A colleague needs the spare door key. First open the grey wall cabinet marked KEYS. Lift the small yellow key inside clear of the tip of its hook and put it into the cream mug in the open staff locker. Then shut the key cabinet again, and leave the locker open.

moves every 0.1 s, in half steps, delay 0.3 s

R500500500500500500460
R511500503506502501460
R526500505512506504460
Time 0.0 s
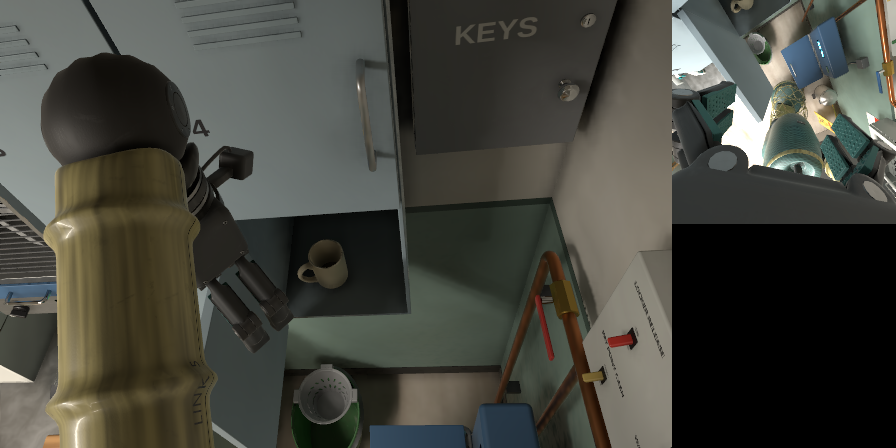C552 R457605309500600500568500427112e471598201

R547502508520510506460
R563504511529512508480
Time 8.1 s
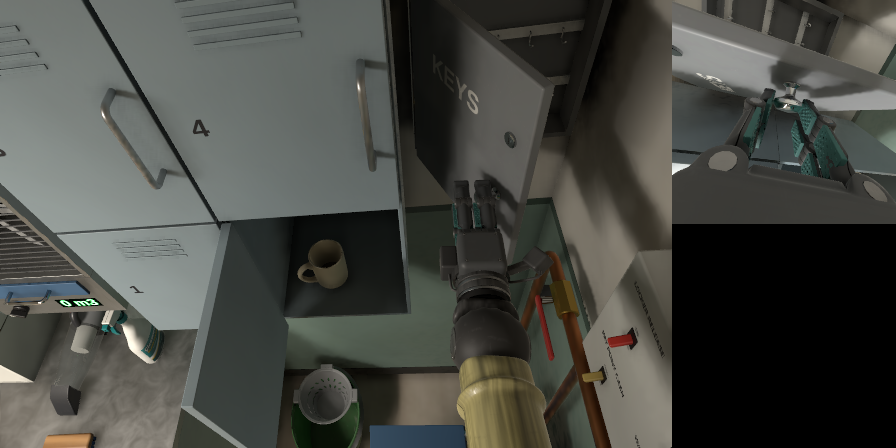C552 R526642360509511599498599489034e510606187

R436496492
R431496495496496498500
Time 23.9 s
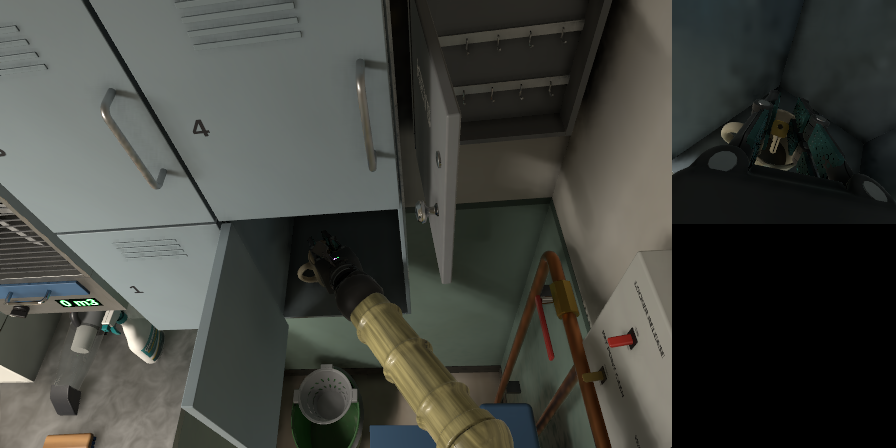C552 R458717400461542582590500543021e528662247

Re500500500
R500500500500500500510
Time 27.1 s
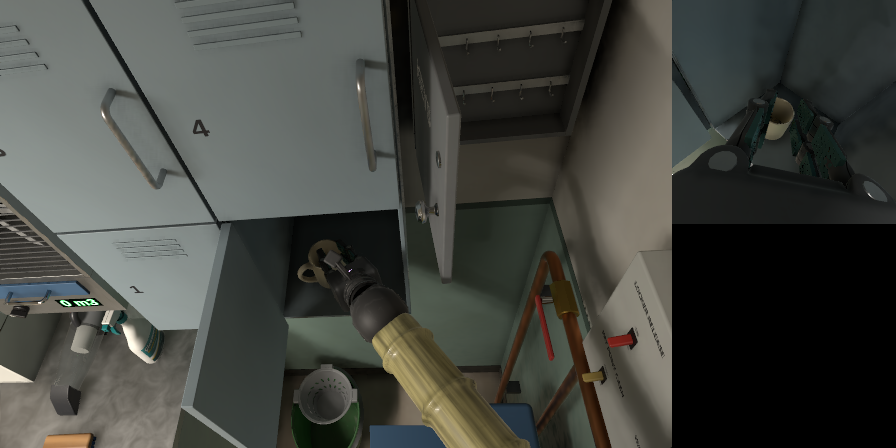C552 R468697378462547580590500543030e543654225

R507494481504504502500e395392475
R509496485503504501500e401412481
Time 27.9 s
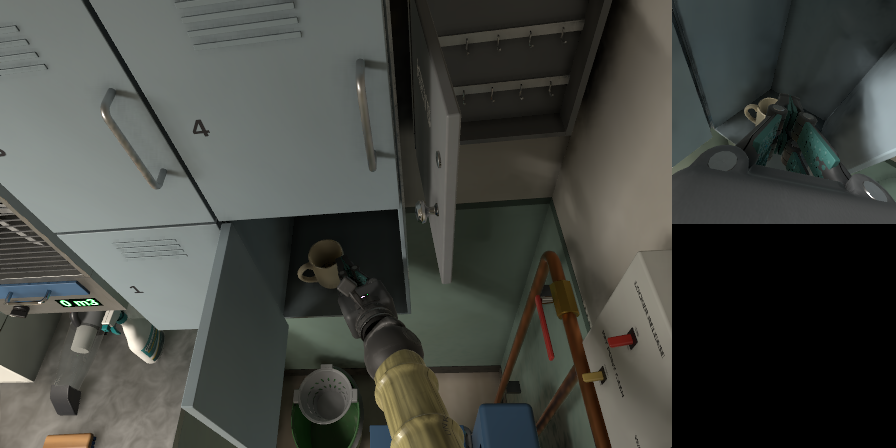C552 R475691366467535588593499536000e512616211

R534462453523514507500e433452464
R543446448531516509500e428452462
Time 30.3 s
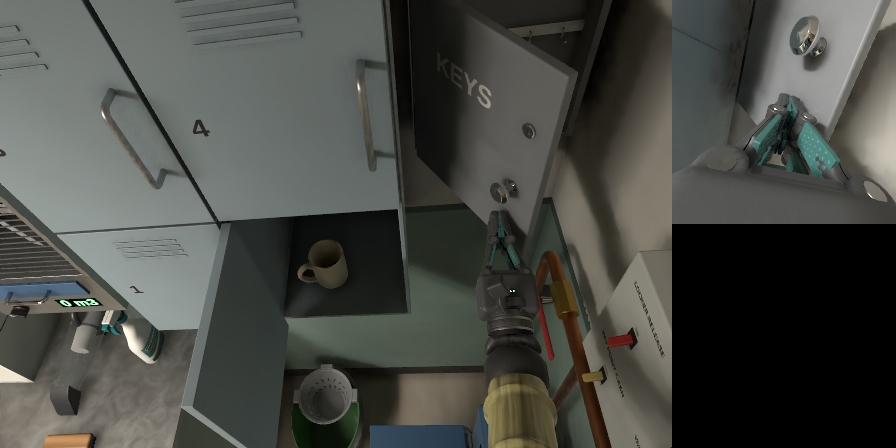C552 R542663365509483598600500490000e507613210

R537500578500512500500
R527500570
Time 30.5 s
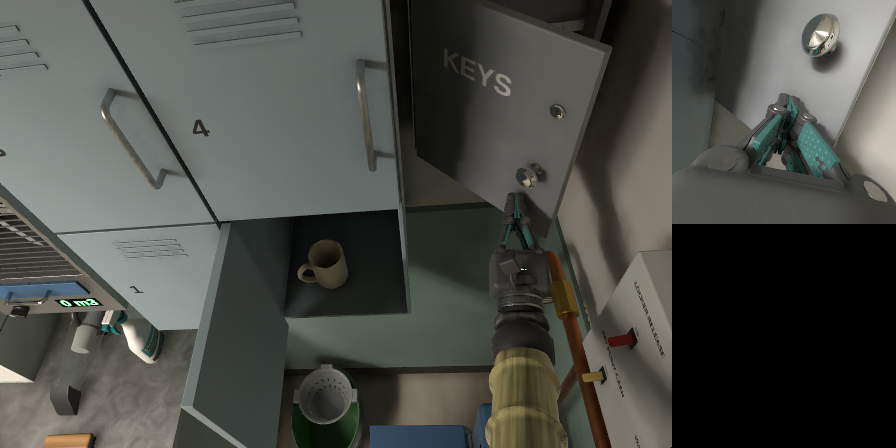C552 R549663374516483597599500484000e506617218

R522500566501504502500
R520500556
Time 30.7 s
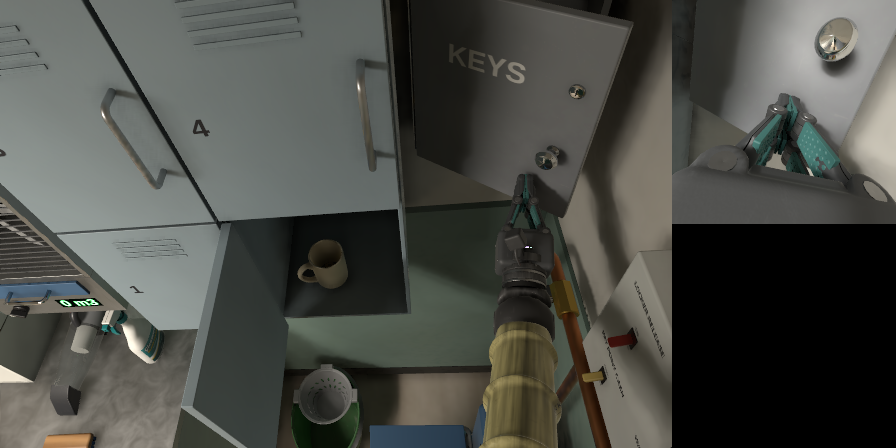C552 R555663383521483596598499478000e505622226

R515500543500502500500
R511498538
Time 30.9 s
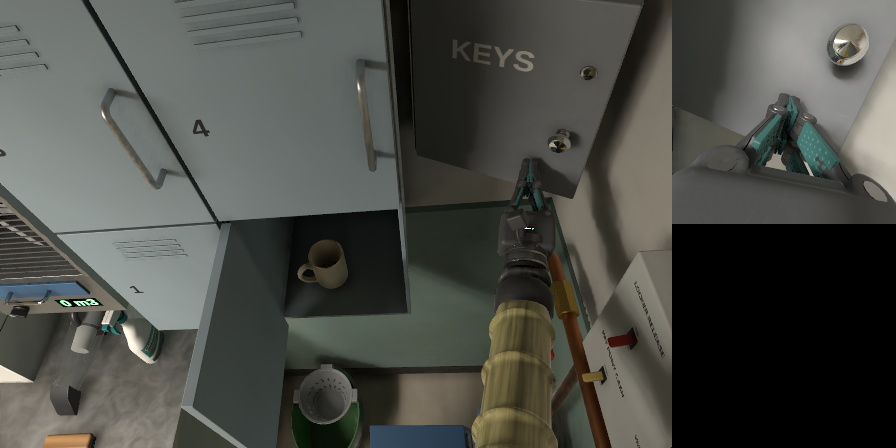C552 R558663391523483596597499476000e505627233

R510498539
R508500540
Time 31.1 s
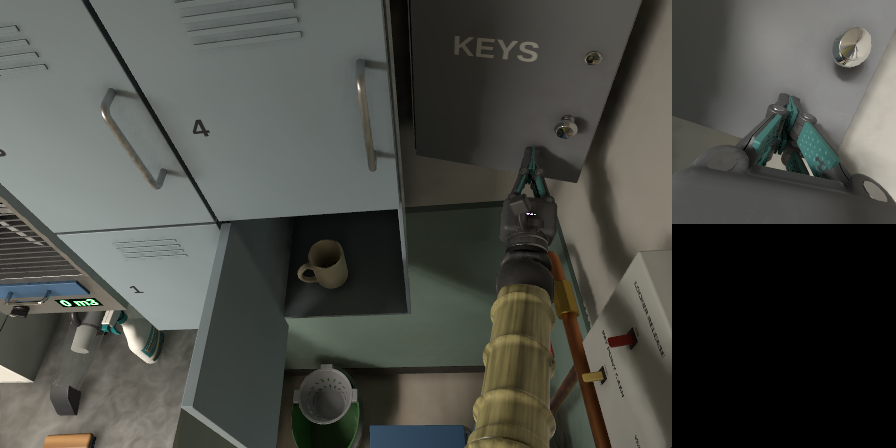C552 R561663397524483595597500475000e506631237

R503500536
R500500531
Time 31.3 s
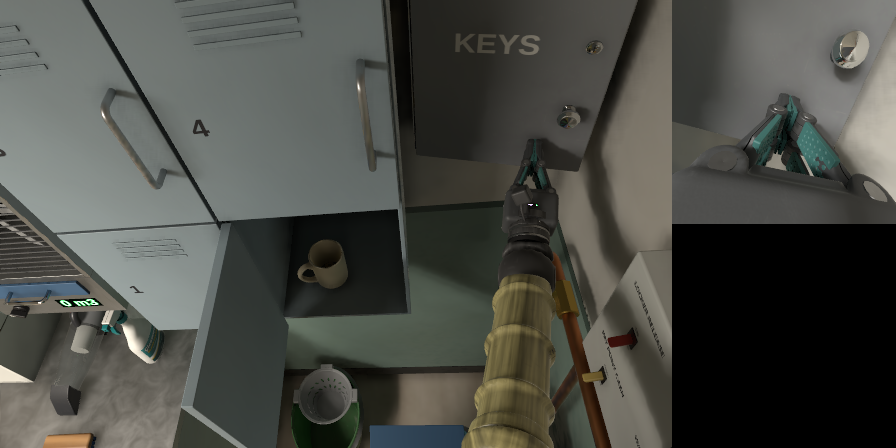C552 R562663401525483595597500475000e507635240

R498498527
R496500528
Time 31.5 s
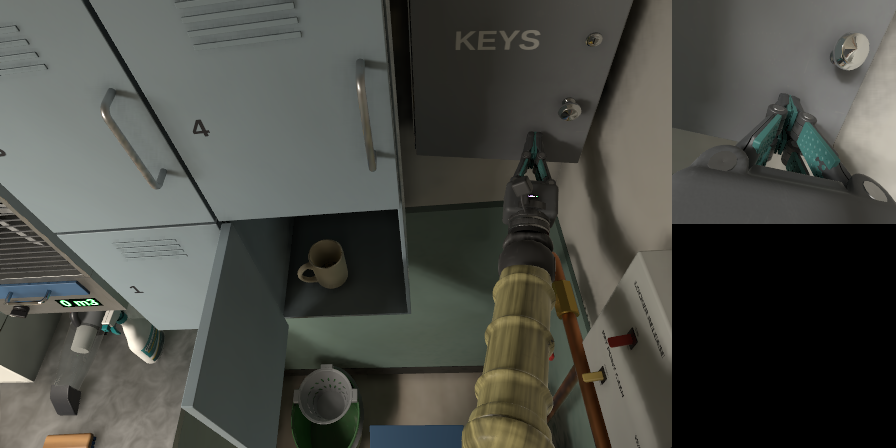C552 R563663406525483595597500475000e508638244

R496500528
R498500520
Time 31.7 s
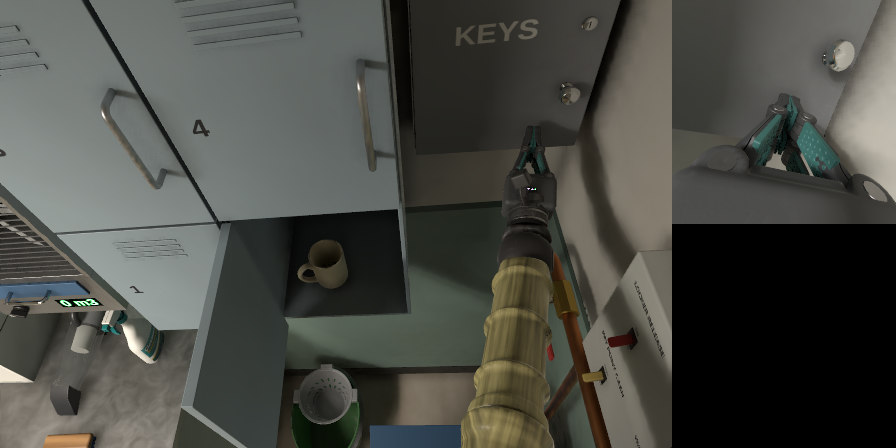C552 R564663409525483595597500475000e508641246

R498500508
R499498503500500500510
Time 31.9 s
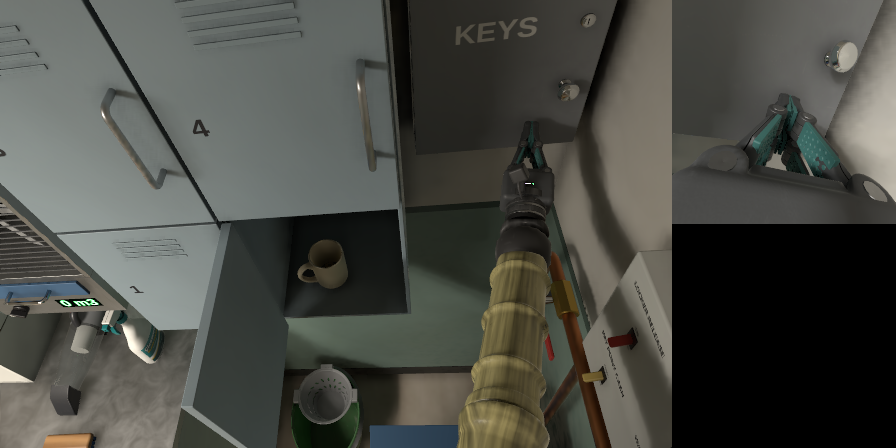C552 R563663412525483595597500475000e508644249

R499502503500500500505
hold
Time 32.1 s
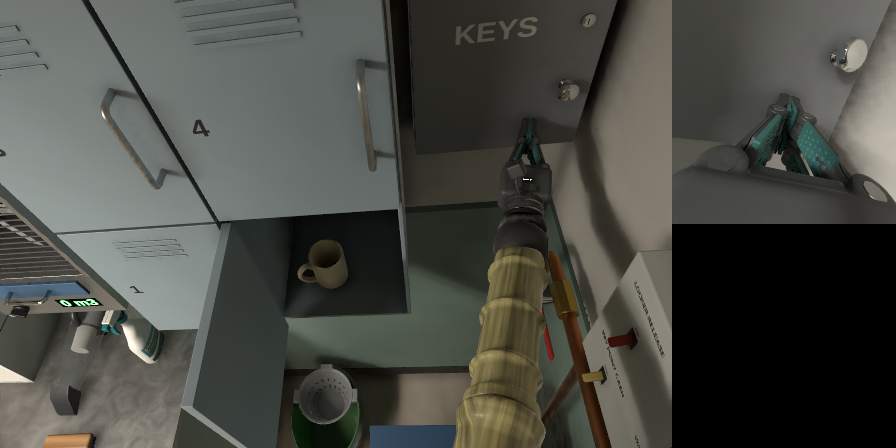C552 R563663414525483595597500475000e508645250

hold
hold
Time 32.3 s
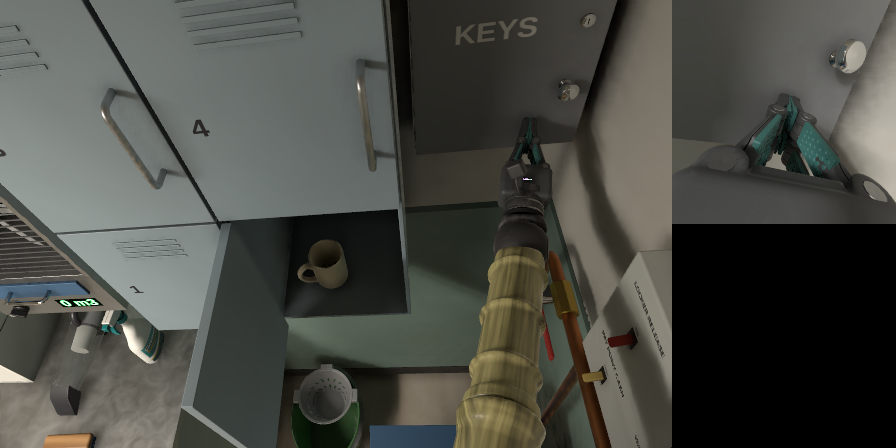C552 R563663414525483595597500475000e508646250

R495502480500500500540
R489506455500500500540
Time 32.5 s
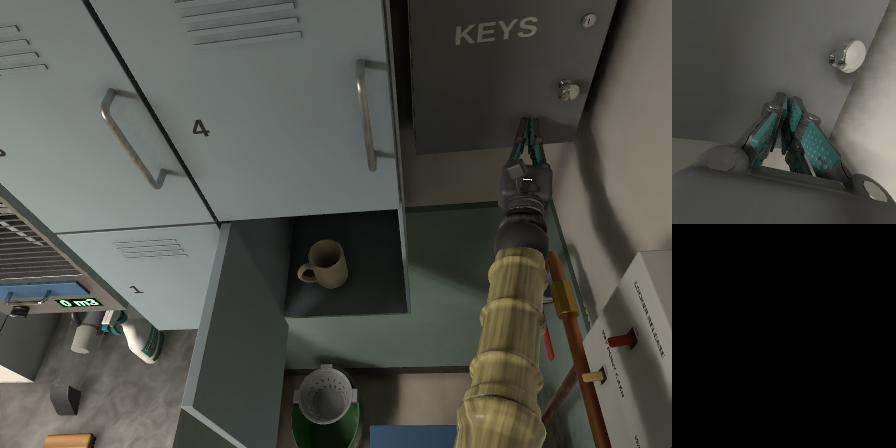C552 R563663414525483595597500475001e508645250

R483508431500500500540
R478510419500500500540
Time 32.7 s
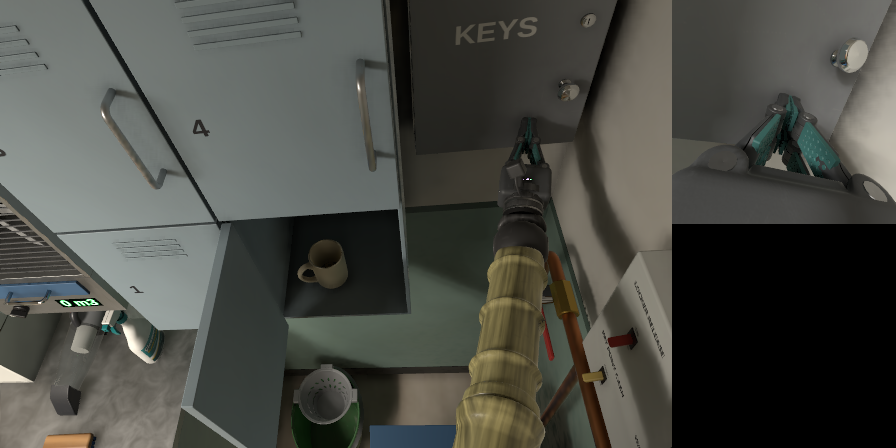C552 R563663414525483595597500475000e508645250

R478512415500500500540
R480514414500500500540
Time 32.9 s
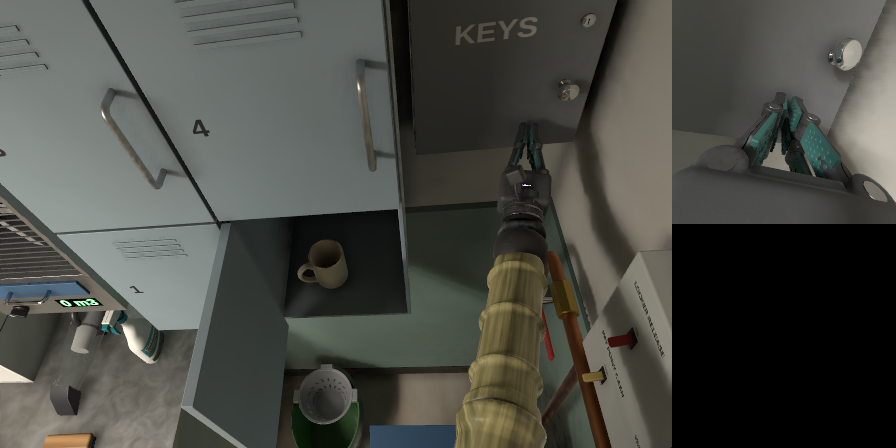C552 R562664410525483595597500475016e507641247

R480514418500500500540
R480512425500500500521
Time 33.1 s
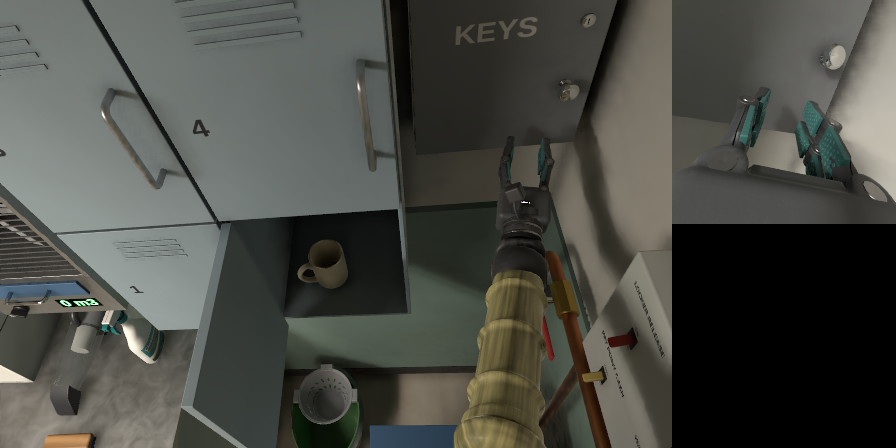C552 R560665401525483595597500475054e505634241

R484510444
R490506464
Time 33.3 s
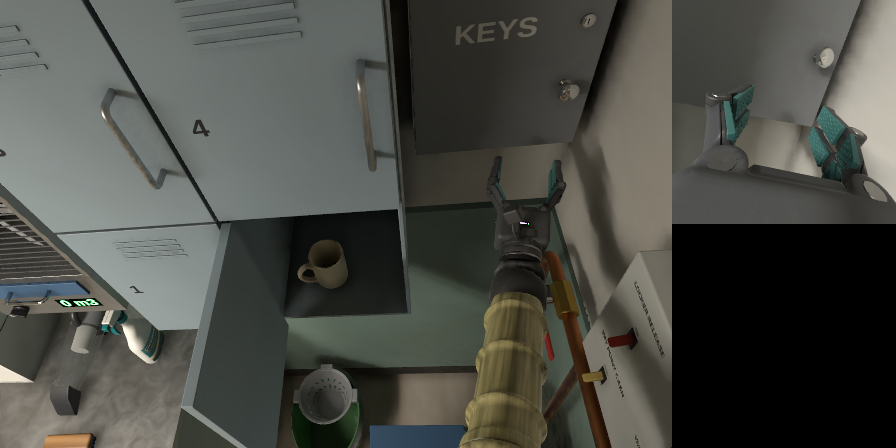C552 R557667392525483595597500475091e504628235

R497504483
hold
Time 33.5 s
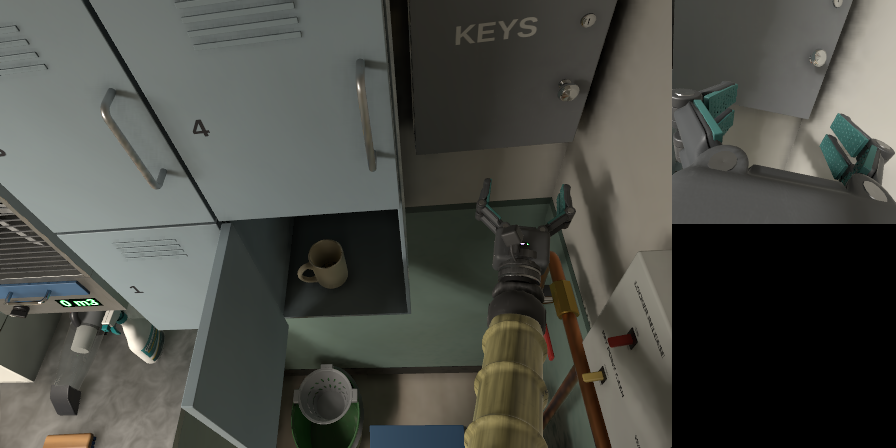C552 R555668383525483595597500474112e503623230

hold
hold
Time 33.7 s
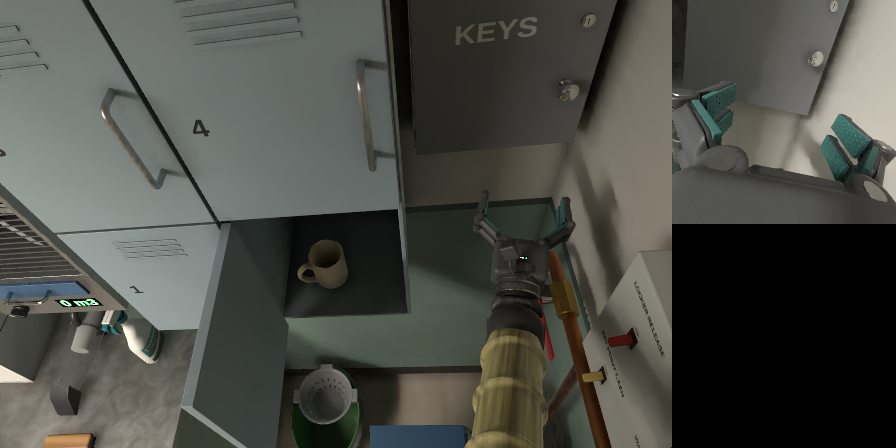C552 R554669379525483595597500474112e502621227

R497500499
hold
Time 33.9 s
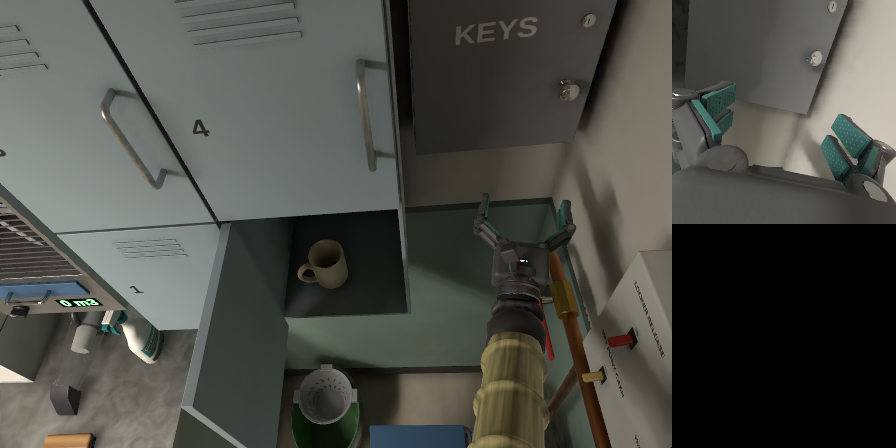C552 R554669378525483595597500474112e502620226

hold
R500500500
hold
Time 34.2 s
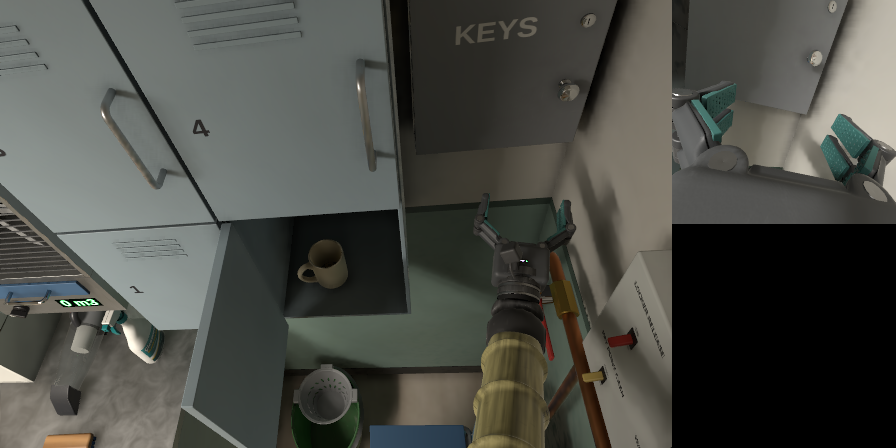C552 R554669378525483595597500474112e502620226

hold
hold
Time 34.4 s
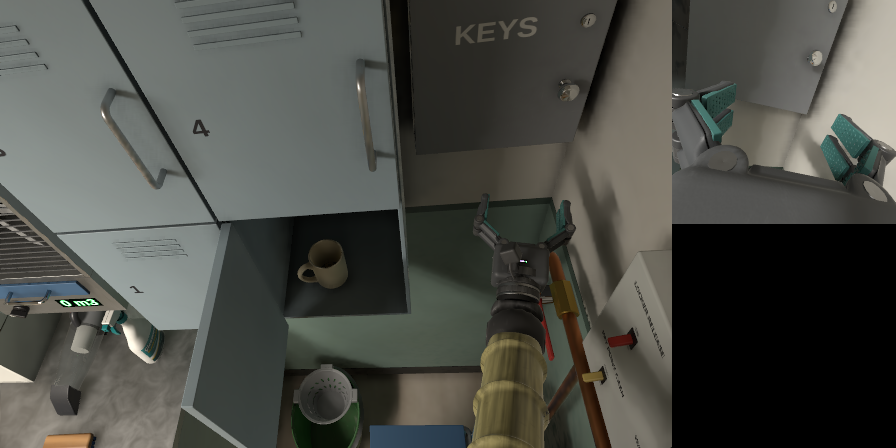C552 R554669378525483595597500475112e502620226

hold
hold
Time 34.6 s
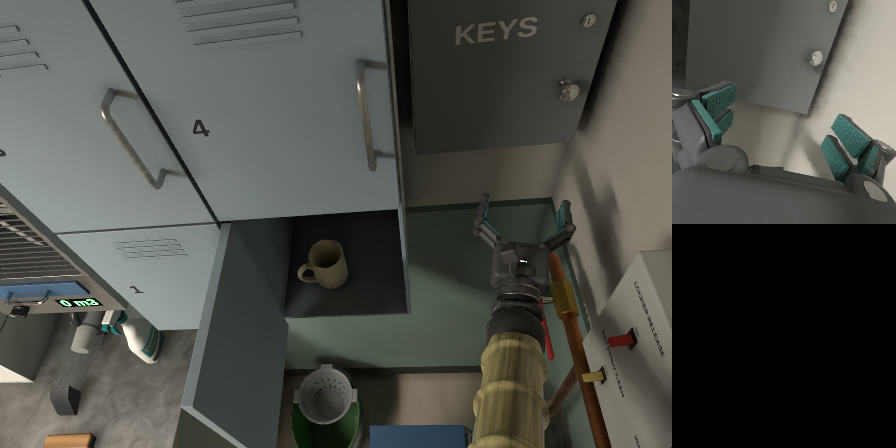C552 R554670378525483595597500475112e502620226

hold
hold
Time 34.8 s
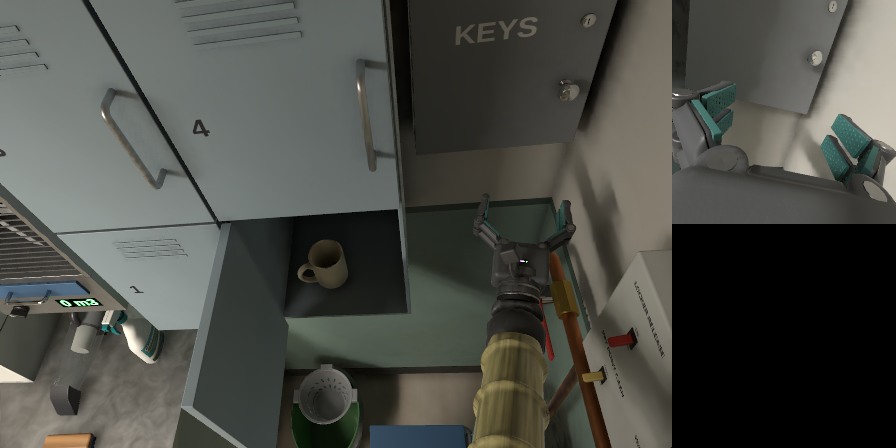C552 R554670378525483595597500475112e502620226

hold
hold
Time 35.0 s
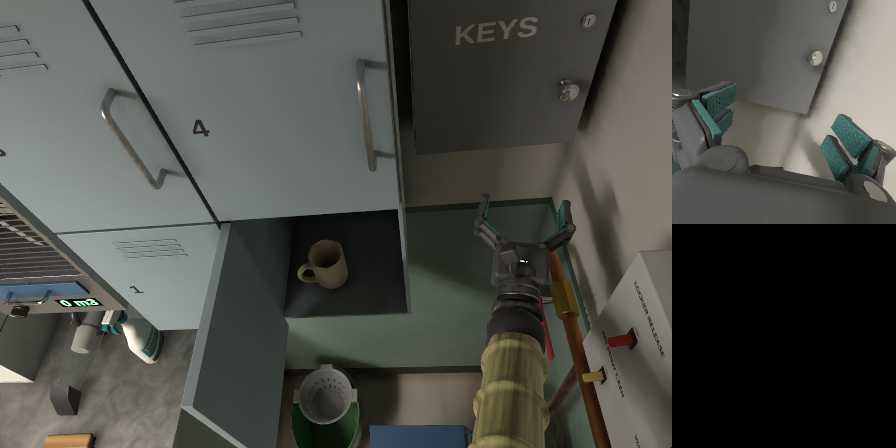C552 R554670378525483595597500475112e502620226

done
